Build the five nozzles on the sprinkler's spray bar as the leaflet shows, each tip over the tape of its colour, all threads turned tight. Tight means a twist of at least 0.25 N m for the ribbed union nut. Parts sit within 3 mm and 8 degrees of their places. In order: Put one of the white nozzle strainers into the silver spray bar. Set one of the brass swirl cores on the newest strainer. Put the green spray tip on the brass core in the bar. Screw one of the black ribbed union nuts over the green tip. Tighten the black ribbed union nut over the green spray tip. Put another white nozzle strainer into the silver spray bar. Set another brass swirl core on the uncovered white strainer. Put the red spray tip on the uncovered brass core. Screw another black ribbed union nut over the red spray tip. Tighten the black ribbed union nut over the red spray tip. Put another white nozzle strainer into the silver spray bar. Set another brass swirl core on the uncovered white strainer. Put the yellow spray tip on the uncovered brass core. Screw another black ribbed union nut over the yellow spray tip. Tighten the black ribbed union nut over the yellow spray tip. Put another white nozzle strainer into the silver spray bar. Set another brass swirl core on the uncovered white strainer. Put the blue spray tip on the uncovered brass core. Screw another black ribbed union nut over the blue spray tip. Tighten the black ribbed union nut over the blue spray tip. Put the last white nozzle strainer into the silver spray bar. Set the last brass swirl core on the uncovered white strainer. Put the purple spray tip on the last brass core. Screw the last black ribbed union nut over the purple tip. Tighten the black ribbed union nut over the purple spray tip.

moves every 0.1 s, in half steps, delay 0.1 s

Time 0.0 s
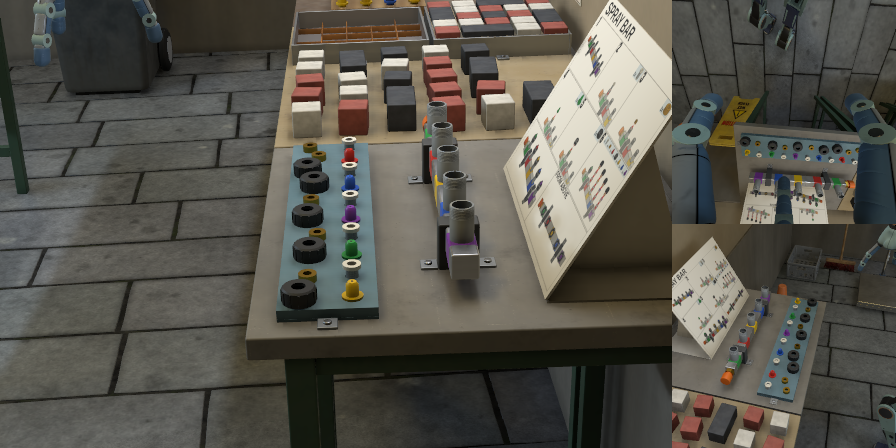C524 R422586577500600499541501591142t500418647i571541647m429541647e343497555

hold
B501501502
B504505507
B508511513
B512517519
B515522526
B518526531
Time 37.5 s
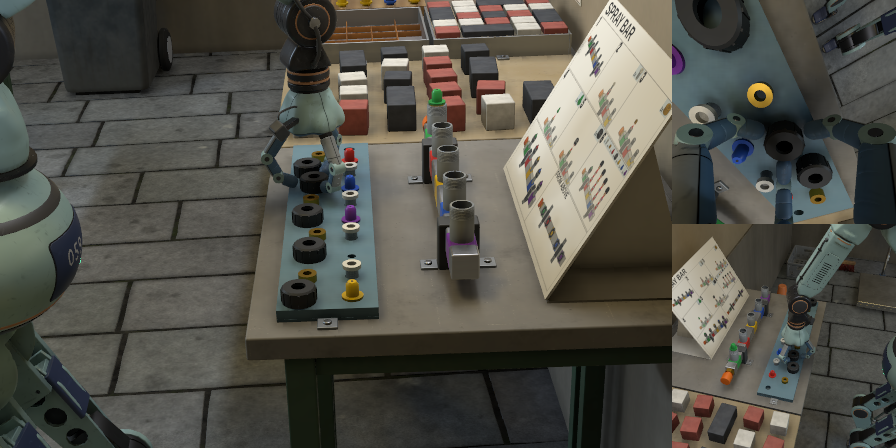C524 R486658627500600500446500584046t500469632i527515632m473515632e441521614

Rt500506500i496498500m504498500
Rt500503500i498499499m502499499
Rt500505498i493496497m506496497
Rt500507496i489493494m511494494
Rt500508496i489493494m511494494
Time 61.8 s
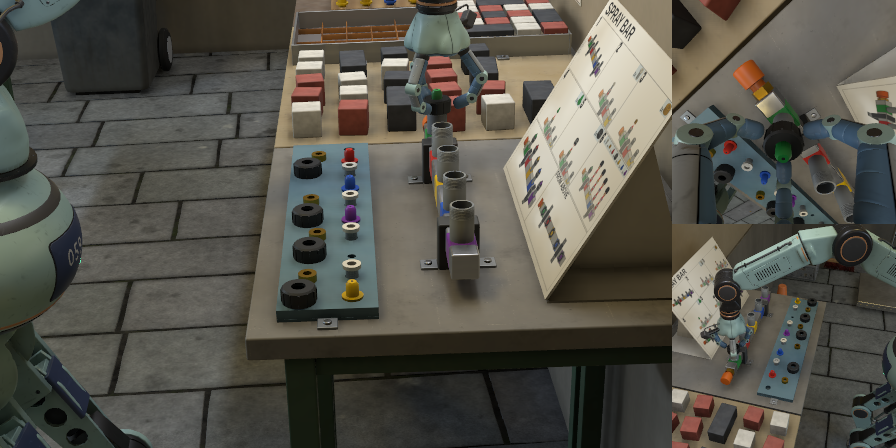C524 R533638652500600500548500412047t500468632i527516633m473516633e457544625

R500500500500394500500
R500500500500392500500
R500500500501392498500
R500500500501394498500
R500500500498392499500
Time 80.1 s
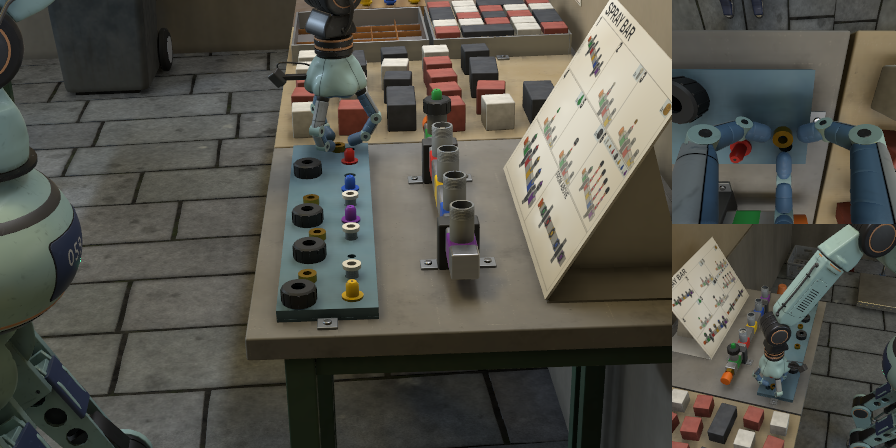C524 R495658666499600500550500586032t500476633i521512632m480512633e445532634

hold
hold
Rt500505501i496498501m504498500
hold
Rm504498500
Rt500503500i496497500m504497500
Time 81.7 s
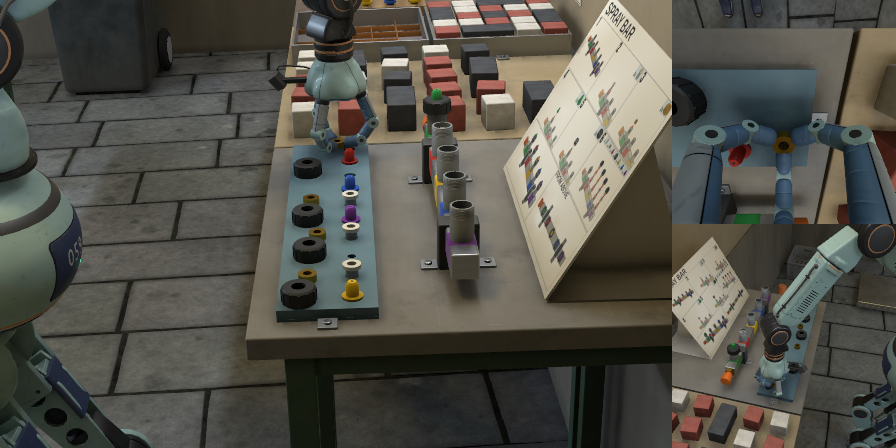C524 R495657666500600500551500586018t500482631i515508631m486508632e444531633

R509404490
R521402479
R536412463
R553428449
R564450438500500500500
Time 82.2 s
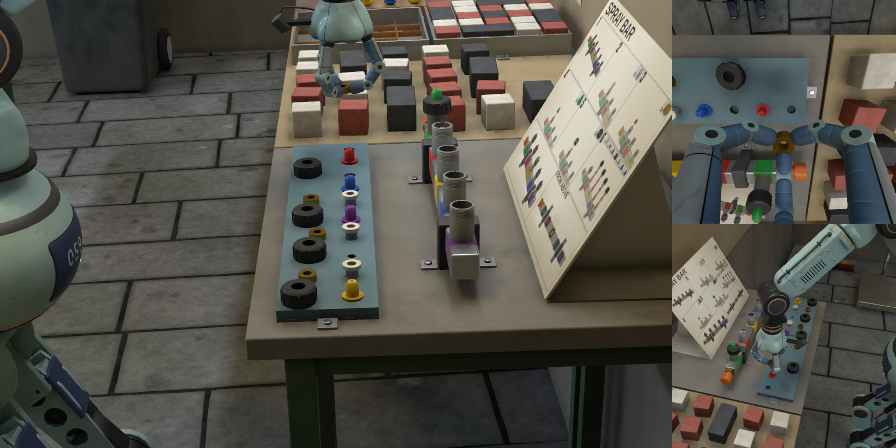C524 R499633661500600500551500586018t500482631i515508631m486508632e437521626

R571468429
R574482426
R576494427
R575500429
R573504430
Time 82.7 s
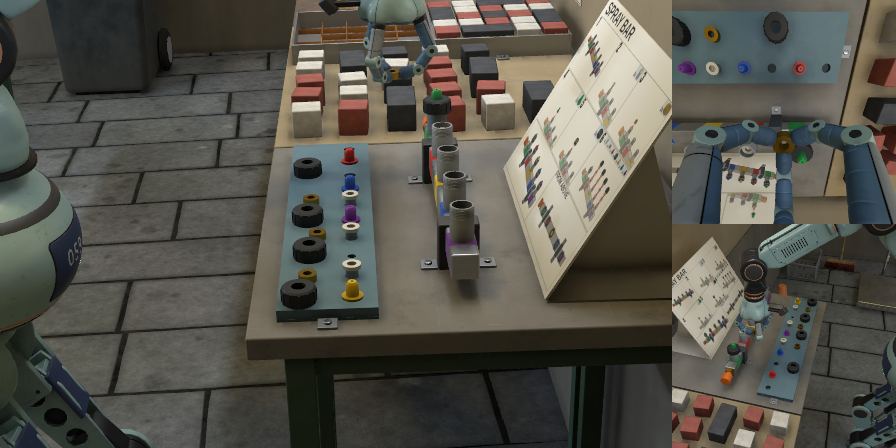C524 R519624643499600501551500586018t500482631i515508631m486508632e444525618

R562506439
R545510455
R526508476
R509504492
hold
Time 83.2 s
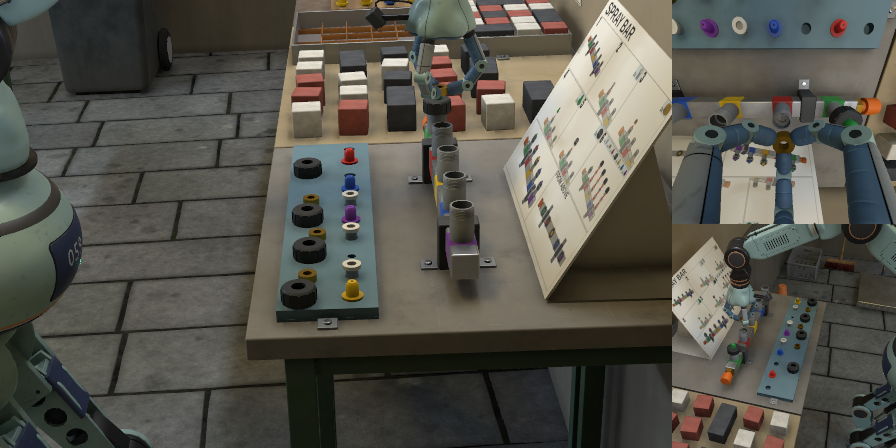C524 R533626629499600501551500586018t500482631i515508631m486508632e453534613

R500500500
hold
hold
Rm506496496
hold
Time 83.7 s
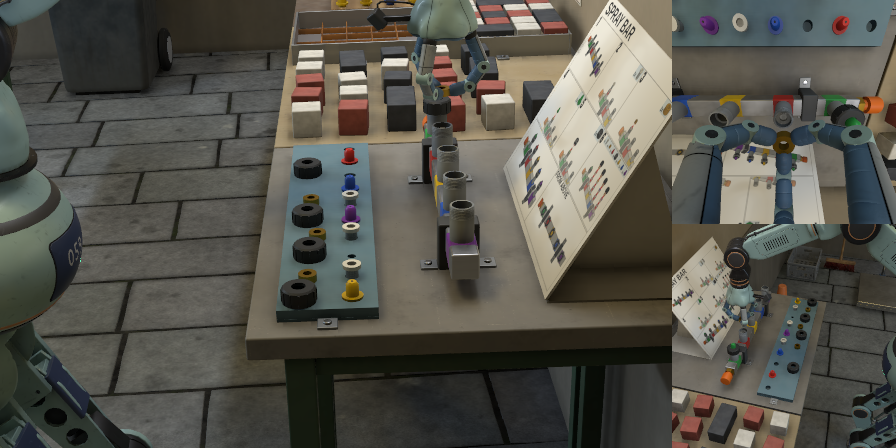C524 R533626628500600500551500586018t500482631i515508631m486508632e453534613

hold
R500518500
R500534500
R500540500
R500536500
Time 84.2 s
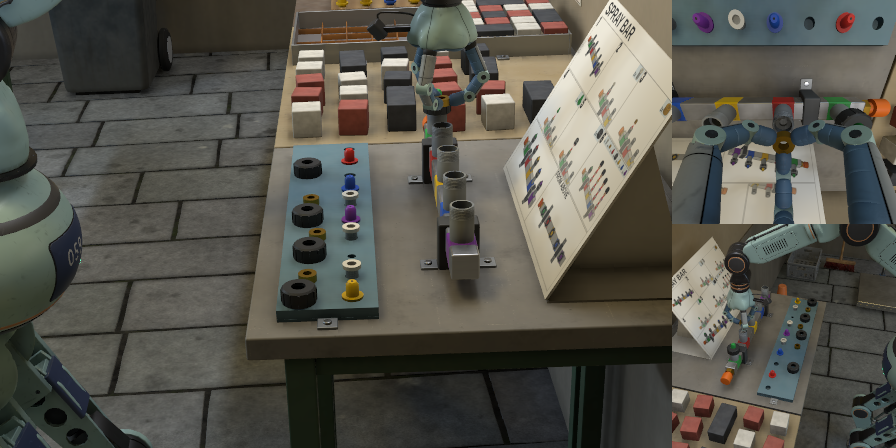C524 R533631628500600500551500586018t500482631i515508631m486507632e454535613

R500530500
R500522500
R500514500
R500508500
R500504500
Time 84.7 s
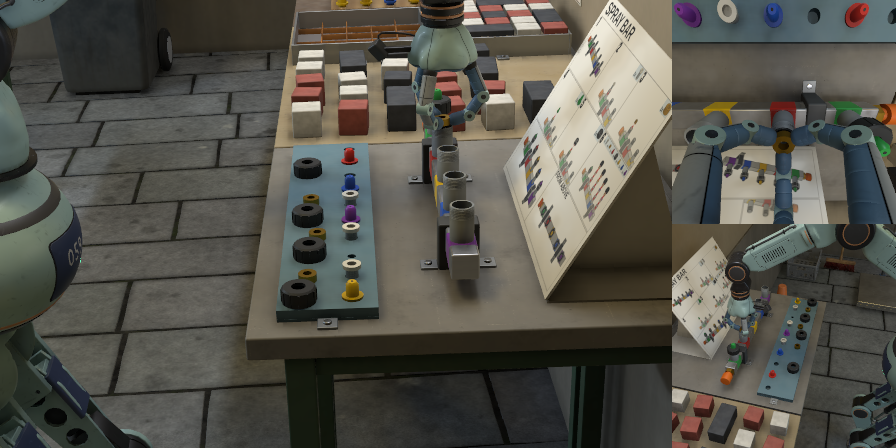C524 R533637628500600500551500586018t500482631i515508631m486507632e456538614

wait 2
Rt500502499i497498498m503498498
Rt500499500i499500500m501500500
Rt500498500i502501500m498501500
Rt500496500i503502500m496502500
Ri503502500
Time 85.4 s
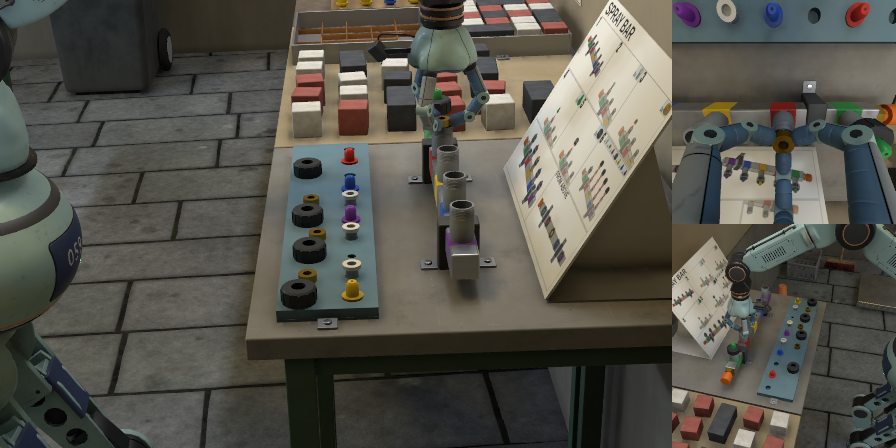C524 R533638628500600500551500586020t500481632i516509632m485508632e456538614

hold
hold
Rm498501500
R500490500t500499501m498502501
R500472500i501501501
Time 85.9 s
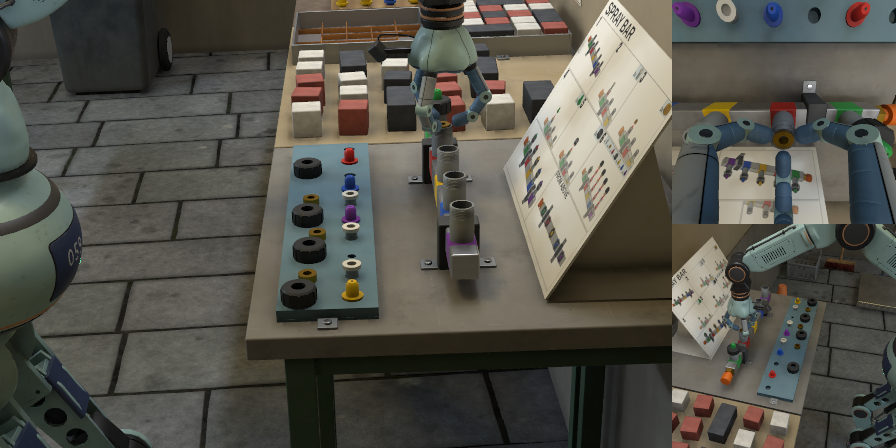C524 R533638628500600500551500586027t500478632i519510632m481510632e456538614

R487460509
R463454525
R444460542
R428478552
R420498558
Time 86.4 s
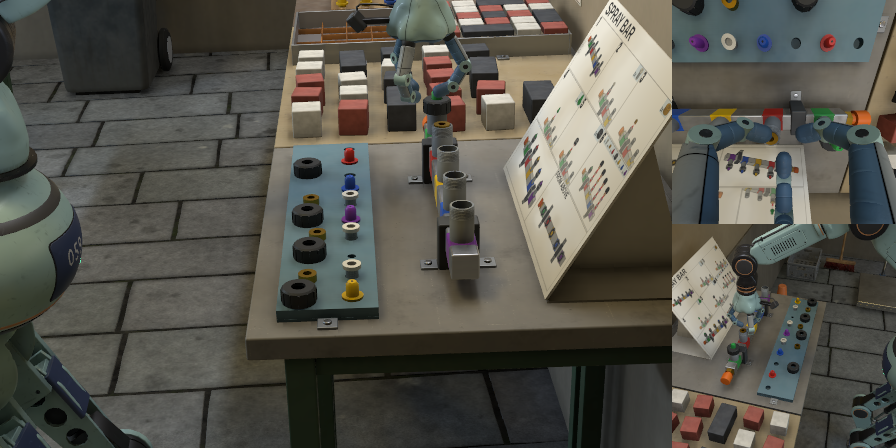C524 R524627635500600500551500586030t500477632i519511633m480511633e449529615

R420510558
R426524553
R431540550
R444558542
R460572530
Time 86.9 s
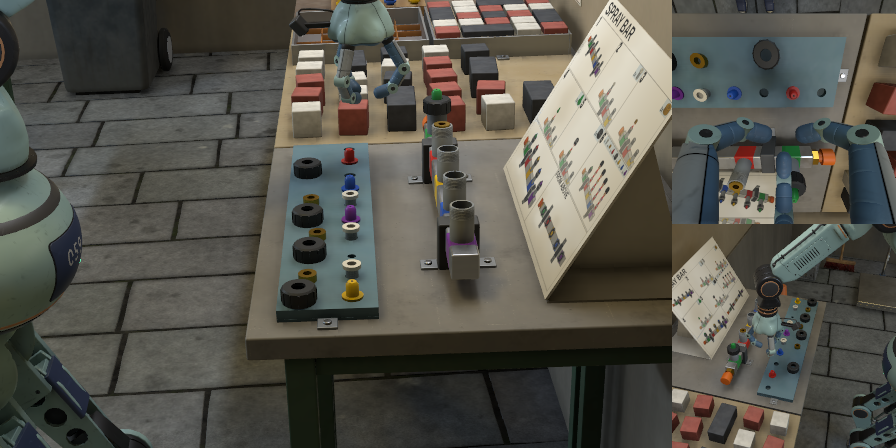C524 R504634650500600500551500586030t500477632i519511633m480511633e439521621

R476568516
R489552507
R497534503
hold
R500502500
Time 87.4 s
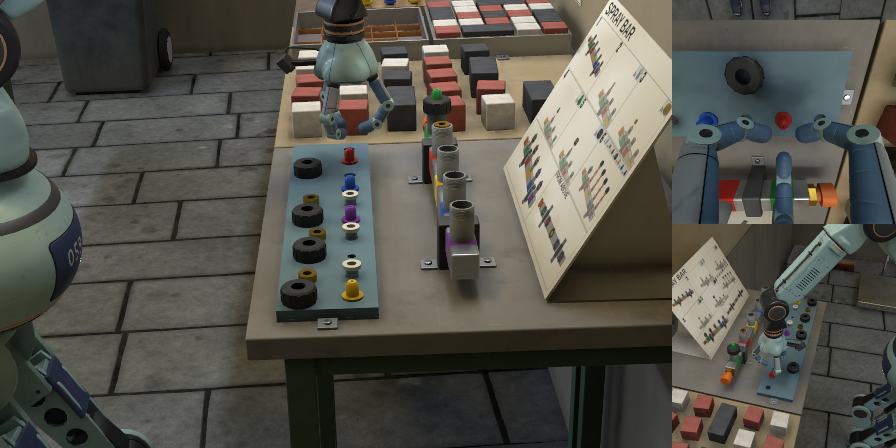C524 R499648653500600500551500586030t500477632i519511633m480511633e442525625

hold
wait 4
R500514500t500502500i498499499m502499499
R500530500t500504498i495497497m505497497
R500534500t500502499i498499499m502499499
R500530500t500503498i496498498m504498498
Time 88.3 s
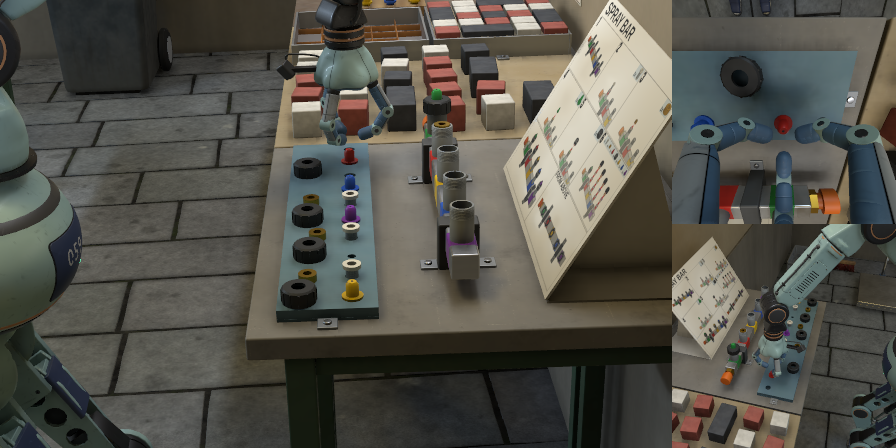C524 R499651653500600500550500586026t500479632i518510632m482510632e444527626

R500526500t500500501i500500501m500500501
R500520500t500502500i497498499m503499499
R500514500t500499502i502501502m498501502
R500508500
hold
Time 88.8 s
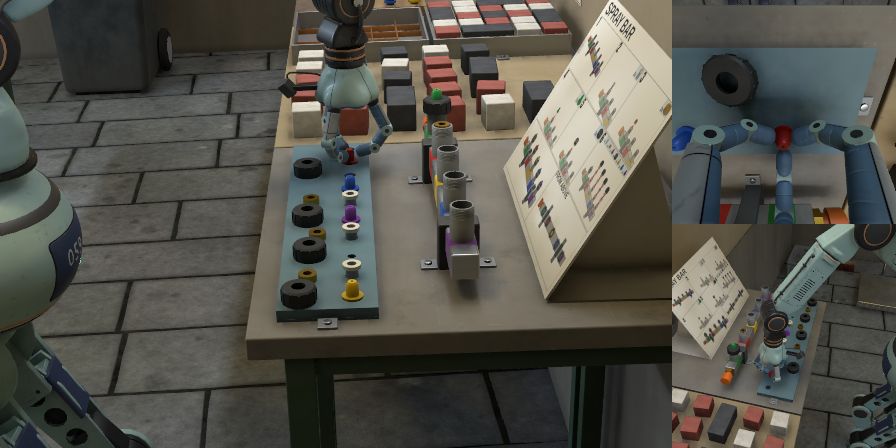C524 R499657653500600500551500586020t500481632i515509631m485509631e447531627

hold
hold
Rt500506500i496498500m504498500
hold
Ri496498500m504498500
Rt500504500i496497500m504498500
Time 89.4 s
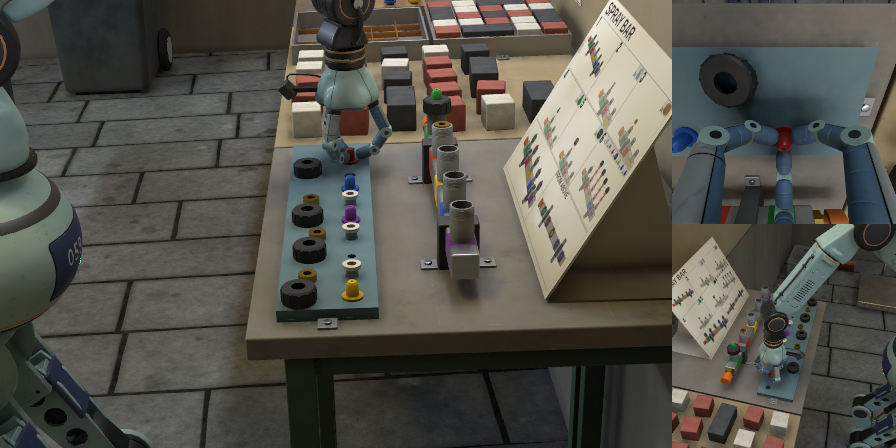C524 R499658653500600500550500586016t500485633i514508633m486508632e447531627

Rt500504500i496497500m504498500
Rt500500499i499500500m501500500
Rt500501497i497499497m503498497
R500502500t500504496i494497495m506496495
Rt500506496i492495494m508495494
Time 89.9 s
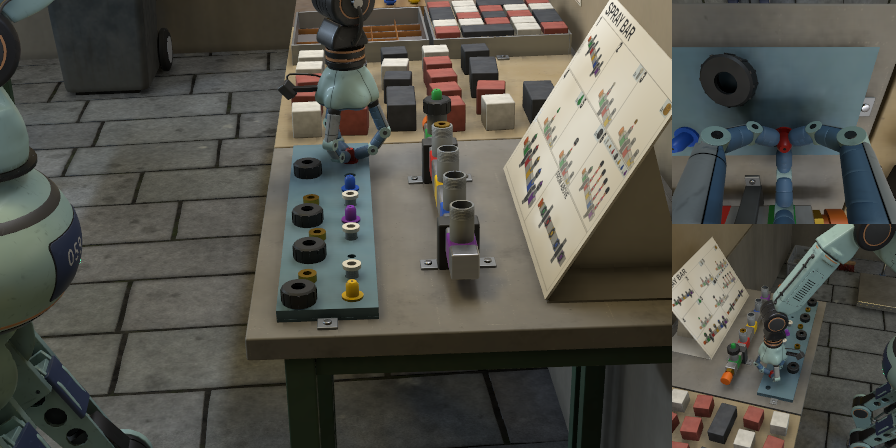C524 R499658653500600500550500586012t500486632i512507632m487507632e447531627

Ri493496495
R500488500t500505498
R500468500
R501442498500498500500
R501418496500494500500
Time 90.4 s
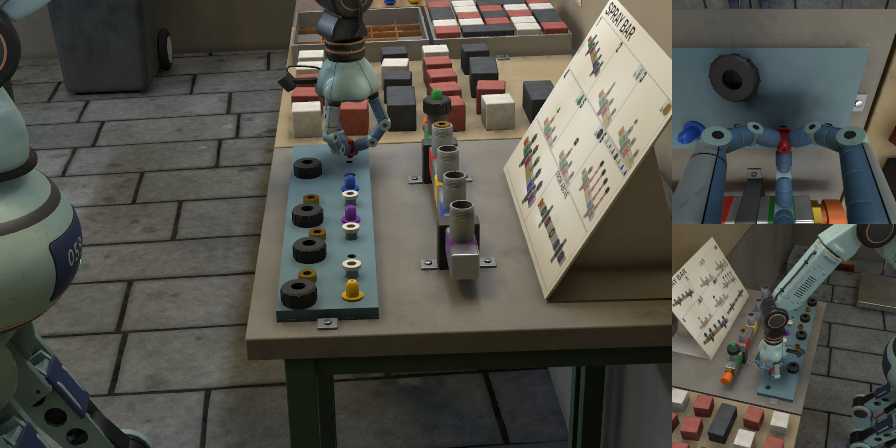C524 R499653653500600500550500586011t500487632i511506632m488507632e445529626

R511404493500488500500
R522400483500482500500
R540410472500478500500
R556426458498476499500
R572450448498474501500
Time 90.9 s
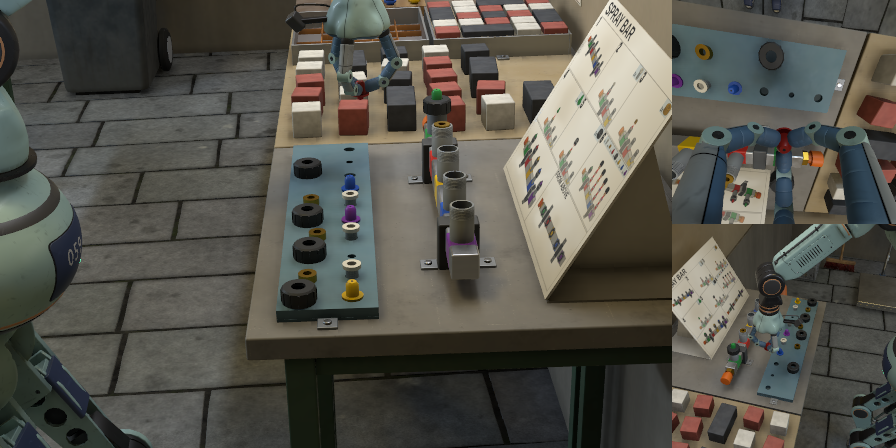C524 R506628648501600501537499593011t500487632i511506632m488507632e437519620

R582472441499474502500
R585490440500476500500
R582500441499480498500
R569506450499486498500
R551510463
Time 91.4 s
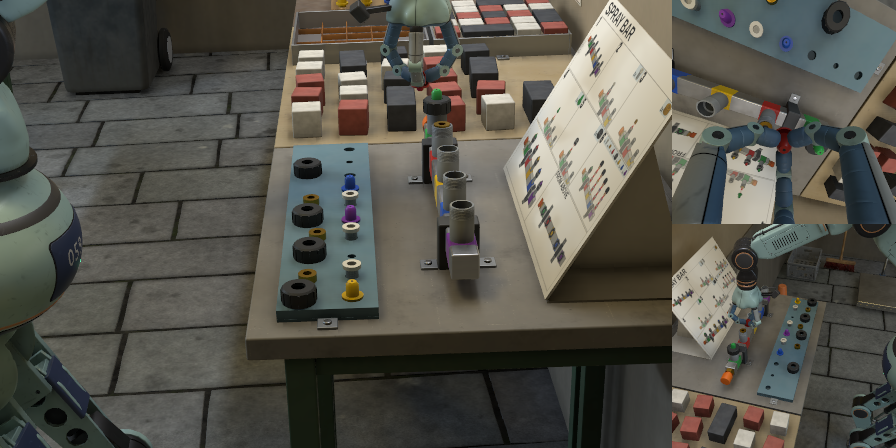C524 R528623632500600500516500599011t500487632i511506632m488507632e447527615

R529510479500498500500
hold
hold
R500500500499500498500
hold
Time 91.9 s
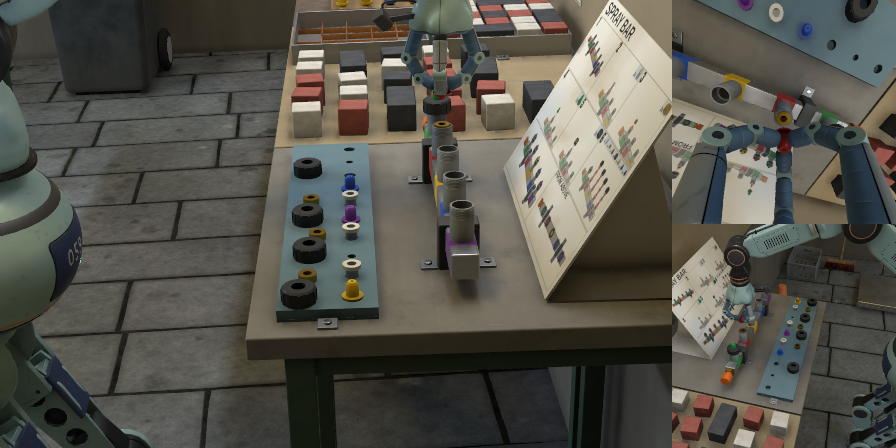C524 R533624628500600500514500599011t500487632i511506632m488507632e452533613

hold
hold
hold
R498516499
R498534499
R500538500
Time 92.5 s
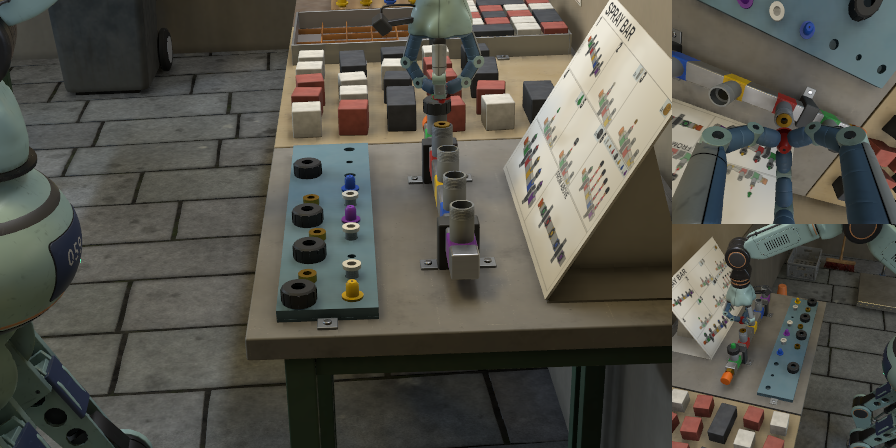C524 R533627628500600500514500599011t500487632i511506632m488507632e452533613

R500534500
R500528500
R500520500
R500512500
R500508500
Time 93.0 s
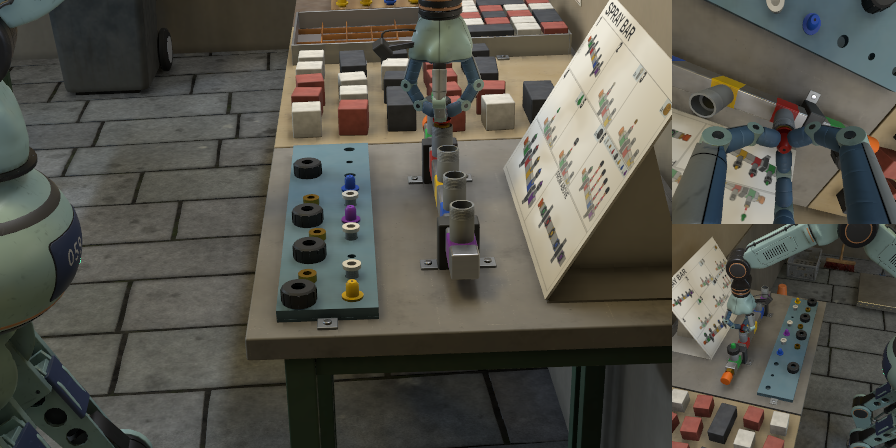C524 R533635628500600500514500599011t500487632i511506632m488507632e455536614

hold
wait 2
R500500500t500502498i497498498m504498498
Rt500500501i499500500m501500500
Rt500498500i502501500m498501500
Rt500496500i503502500m496502500
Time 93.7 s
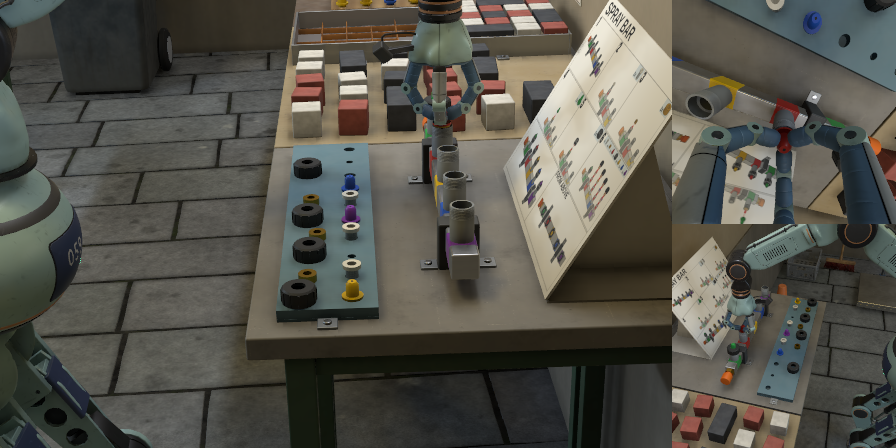C524 R533635628500600500514500599012t500486632i512507632m488507632e455536614

Rt500489500i509505500m491505500
Rt500482501i515509500m485509500
Rt500486501i512507500m488507500
Rm493504500
hold
